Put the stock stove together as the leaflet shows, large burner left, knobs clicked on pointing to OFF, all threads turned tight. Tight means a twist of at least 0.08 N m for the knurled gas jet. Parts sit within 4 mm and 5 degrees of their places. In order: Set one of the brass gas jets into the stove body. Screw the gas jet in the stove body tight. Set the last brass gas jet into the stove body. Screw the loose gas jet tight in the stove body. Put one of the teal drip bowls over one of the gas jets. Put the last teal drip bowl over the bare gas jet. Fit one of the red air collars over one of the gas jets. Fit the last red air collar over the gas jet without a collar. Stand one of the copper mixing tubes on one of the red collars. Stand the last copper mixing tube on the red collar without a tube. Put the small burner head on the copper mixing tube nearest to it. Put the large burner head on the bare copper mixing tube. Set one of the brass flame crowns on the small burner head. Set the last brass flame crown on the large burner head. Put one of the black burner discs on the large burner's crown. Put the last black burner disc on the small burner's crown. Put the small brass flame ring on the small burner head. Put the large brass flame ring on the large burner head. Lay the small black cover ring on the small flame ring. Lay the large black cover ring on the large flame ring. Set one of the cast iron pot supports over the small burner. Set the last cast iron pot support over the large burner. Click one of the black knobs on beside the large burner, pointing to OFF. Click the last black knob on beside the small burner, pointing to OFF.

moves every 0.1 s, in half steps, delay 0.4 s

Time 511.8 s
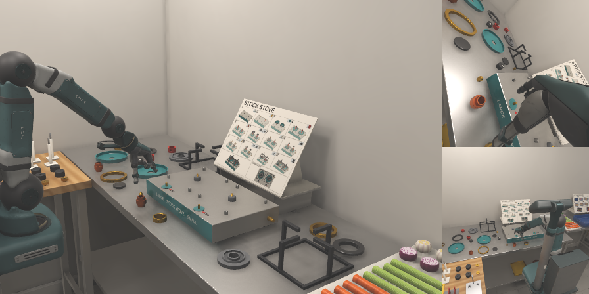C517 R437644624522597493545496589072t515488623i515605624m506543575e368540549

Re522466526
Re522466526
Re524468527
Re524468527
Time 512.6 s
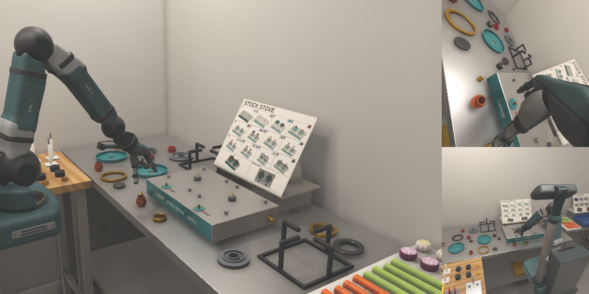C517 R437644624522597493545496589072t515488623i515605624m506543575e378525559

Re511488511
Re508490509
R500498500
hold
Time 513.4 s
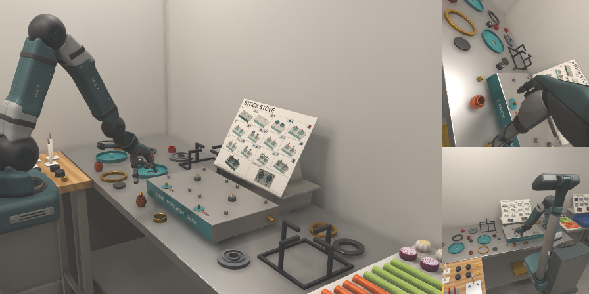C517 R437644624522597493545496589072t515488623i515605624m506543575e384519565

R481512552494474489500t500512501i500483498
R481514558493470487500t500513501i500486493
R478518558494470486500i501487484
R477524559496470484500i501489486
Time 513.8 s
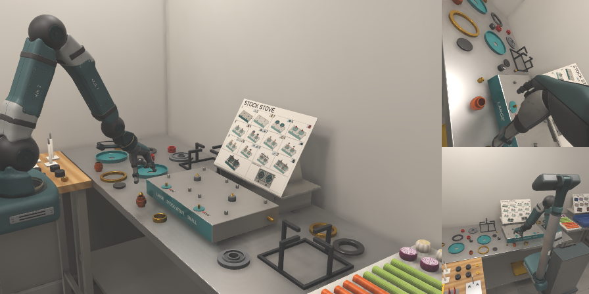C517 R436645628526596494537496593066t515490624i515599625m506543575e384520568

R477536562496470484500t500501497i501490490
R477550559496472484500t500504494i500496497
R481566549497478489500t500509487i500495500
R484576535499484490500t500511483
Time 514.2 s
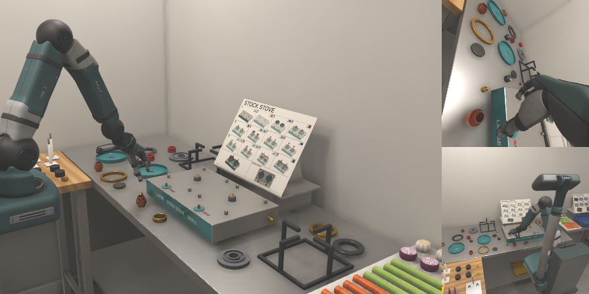C517 R433649641538593496515498599042t515504625i516578610m506543575e386524576

R490566518500490494500t500510487
R493548507t501509493
R497524503t500500501i501497499m500500499
Rt501507499i502491496m500500497
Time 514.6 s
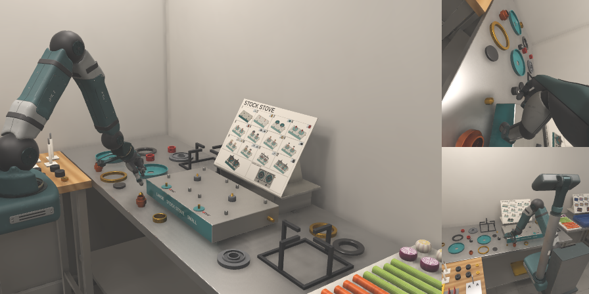C517 R429662652546589501498500600030t516513614i517572608m506543575e391534591

Rt501503499i500501500m500500499
Rt500506497i500498499m500500499
R499502499t500501499i499505502m500500502
R499518499
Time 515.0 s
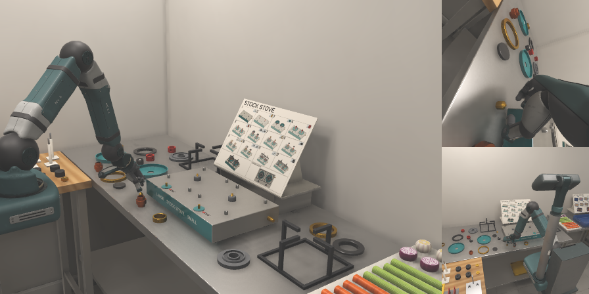C517 R429669653547588502496500600022t516519608i518568607m506544574e393538595

R500534497t501503500i500496501
R501538499t501504500i501495500
R501532501t501504500
R500522500t500504500i500495500
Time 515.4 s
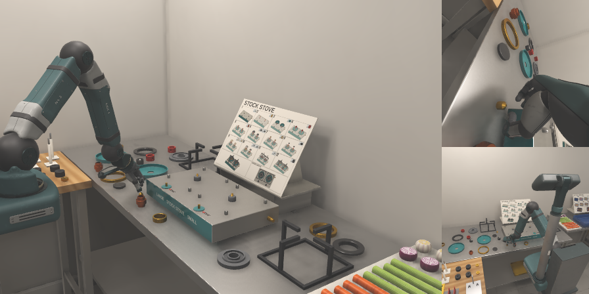C517 R429670652547588502496500600018t516524606i517569607m506543574e394539596

R500510500i500495500
Ri500495500
Rt500502500i500495500
Rt500503500i500499500
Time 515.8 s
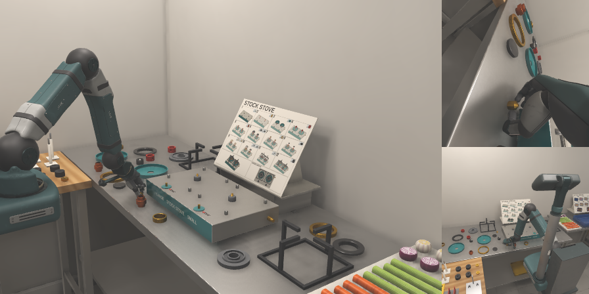C517 R429677652547588502496500600011t517528606i518564608m506543574e396545600

Rt500500499i500499499m500500499
Rt501502499i501497498m500500497
Rt501504498i501494497
Rm500500497
Rt500505498i501494498m500500497
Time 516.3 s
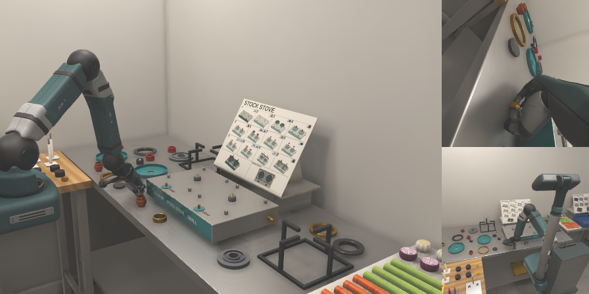C517 R429678652547588502496500600006t517530607i518560608m506543574e396545601

Rm500500497
Ri501493497m500500497
R500498500m500500497
R500480500
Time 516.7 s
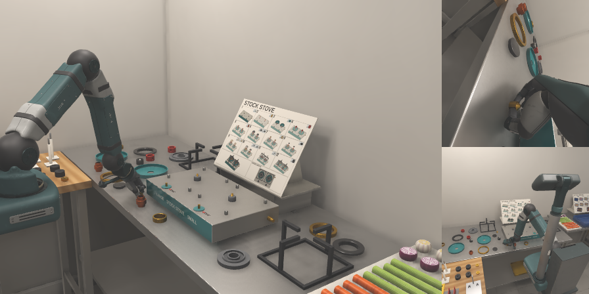C517 R429678652547588502496500600005t518532606i518559608m506544571e396545601

R500458500m500500497
R499436499
R503422497m500500497
R511412494500502500500
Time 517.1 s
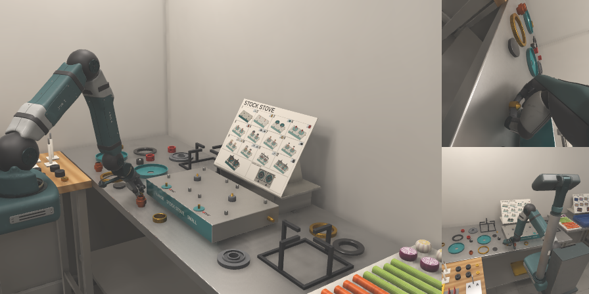C517 R429677652547588502496500600004t518532606i518559608m506544567e396544600

R523406489500506500500
R538412479499510501500m500501499
R557426469499514501500
R574446461500518500500
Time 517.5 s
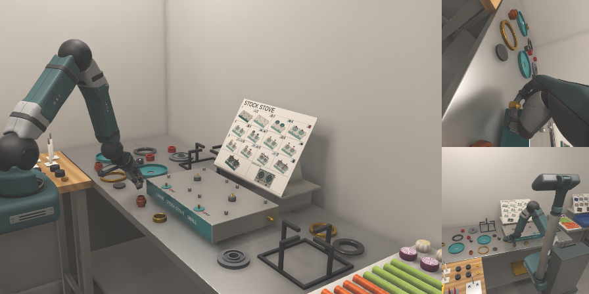C517 R429662652547588502496500600004t518532606i518559608m506544564e390532589

R587466454500522500500
R592484451500522500500
R595494448499522499500
R595498446499522499500
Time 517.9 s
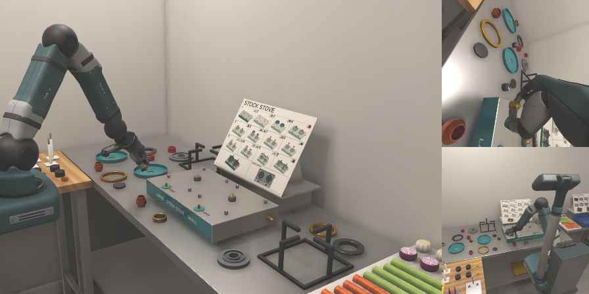C517 R438645647547588498505500600005t518532606i518560608m506544563e387524576

R595500446500522500500
R595500448501520499500
R595500446499520499500
R595500446499520499500
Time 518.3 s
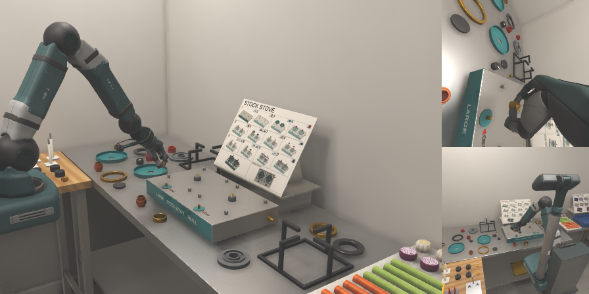C517 R458641637545589490521500598005t518532606i518560608m506545563e393525573

R594500447500520500500
R594500447501518499500
R594500447500518497500
R594502447499516499500
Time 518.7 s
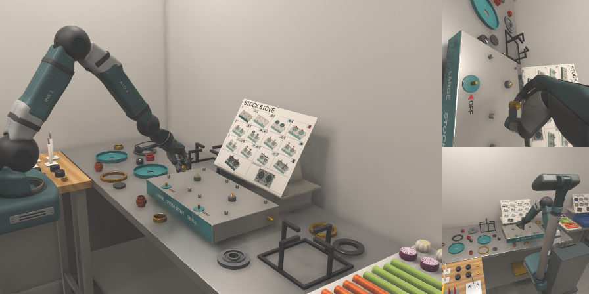C517 R478641626543589483536500593005t518532606i518560608m506545563e402528571

R591506447500516500500
R587516451501514499500
R575526457500512497500
R547536473
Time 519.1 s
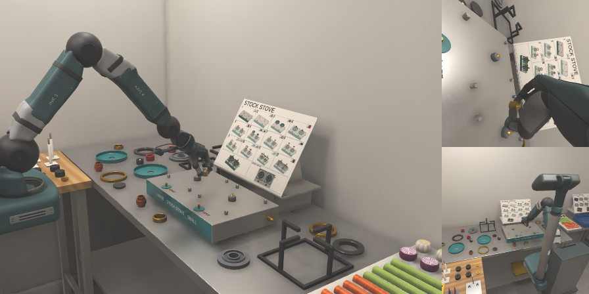C517 R498641615541589477549500587005t518532606i518560608m506545563e411533569

R518538487500502500500
R504524496
hold
hold
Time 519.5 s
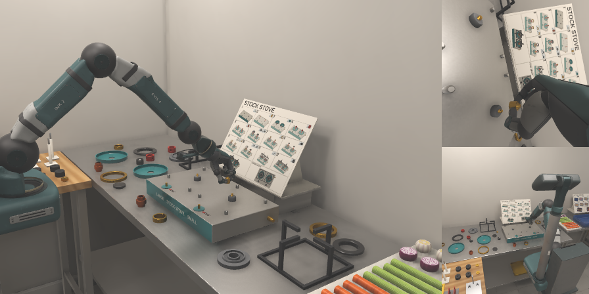C517 R515646605538588473558500582005t518532606i518560608m506545563e420540567

hold
R497506500
R499514499
R500514500
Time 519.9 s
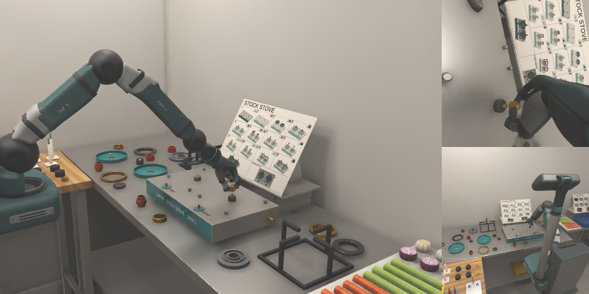C517 R516650604538588473558500581005t518532606i518560608m506545563e422542568

R500510500
R500508500
R500508500
hold
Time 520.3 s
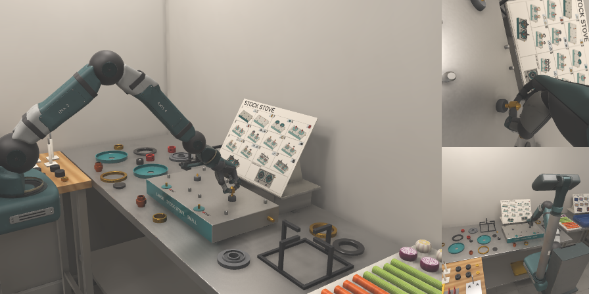C517 R516652604538588473558500582005t518532606i518560608m506545563e423543568

hold
hold
R500500500507508507500
R500500500513520516500
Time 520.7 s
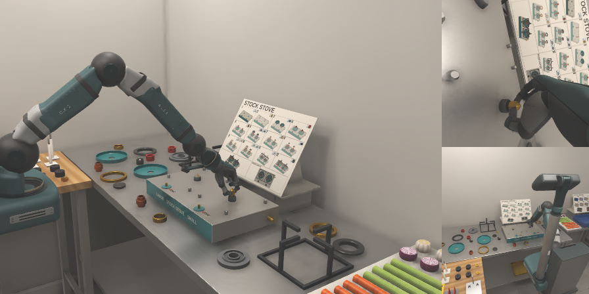C517 R516654604538588473558500582005t518532606i518559608m506545563e424544568

R501500499520532523500
R501500499525540526500
R501500499530546524500
R499500499531550523500
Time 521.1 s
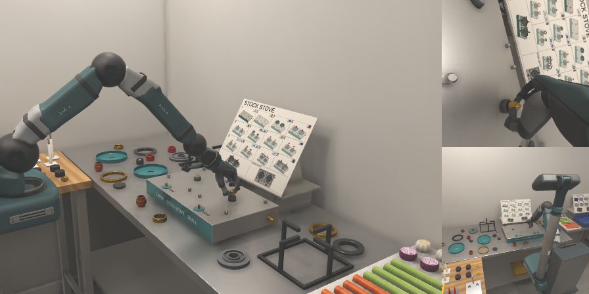C517 R516654604531592475564500577005t518532607i518560608m506545563e424544568

R499500499534554520500
R499500499535554516500
R499500499531546512500
R500500500524534507500t500503498i501494497
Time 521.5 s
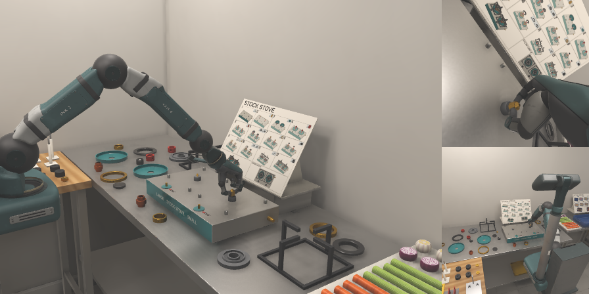C517 R515654604507599489586499552005t517532607i518560608m506545563e425545567

R500500500514518503500t500501499i500498499
Rt500499500i500501500
R500500500500500500500t501497500i500503500
Rt500494500i499505500
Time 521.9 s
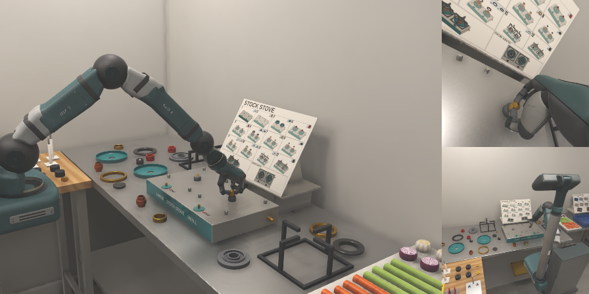C517 R514655605498599512598500520005t517532607i518560608m506545563e425545566

Rt500491500i499510499m500499505
Rt500494500i499508499m500498507
Rt500498499i499504499m500499509
Rt500501500
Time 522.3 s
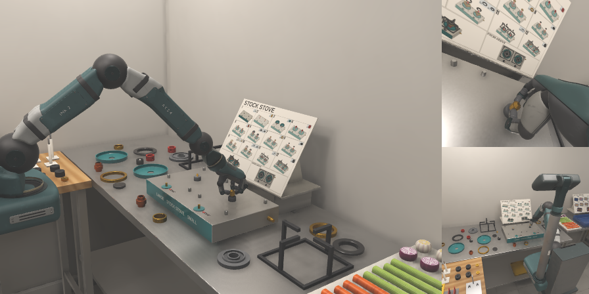C517 R514655605498599514599500517010t517529607i518563609m506545563e425545566

Ri500499500m500501504
R500500500499500501500
R499498499496496507500m500500502
R499498499489492514500
